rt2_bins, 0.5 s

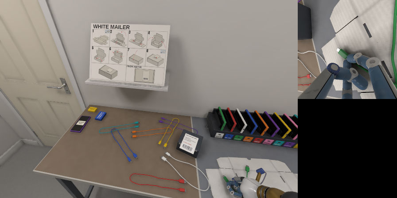R 359 -169 21, 51 35 -79, -66 -43 -62, 12, tips 0 28 100, 7 4 144, -6 3 144. Base. Camera 26 165 720, 79 13 -60, 17 -99 0

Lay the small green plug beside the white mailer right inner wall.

0 128 128 128 128 128 128 217 128 128 128 136 131 130 119 131 130 128 128 128
